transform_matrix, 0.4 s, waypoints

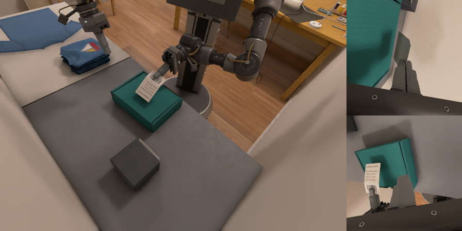R 576 -232 201, 14 40 -91, -30 -86 -42, 0. L 556 -34 140, 90 -33 -27, 25 -9 96, 0. Base. Camera 1035 168 625, -56 -13 -82, -36 93 10
right matrix: 0.944 -0.298 0.140 0.576 -0.330 -0.855 0.400 -0.232 0.000 -0.424 -0.906 0.201; gripper: 0.000
left matrix: 0.345 0.255 0.904 0.556 0.939 -0.092 -0.332 -0.034 -0.002 0.963 -0.271 0.140; gripper: 0.000
base: 0.000 0.000 0.000

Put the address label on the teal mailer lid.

right matrix: 0.945 -0.297 0.139 0.577 -0.328 -0.857 0.397 -0.232 0.002 -0.420 -0.907 0.201
left matrix: 0.341 0.247 0.907 0.554 0.940 -0.090 -0.329 -0.041 0.000 0.965 -0.263 0.128; gripper: 0.001
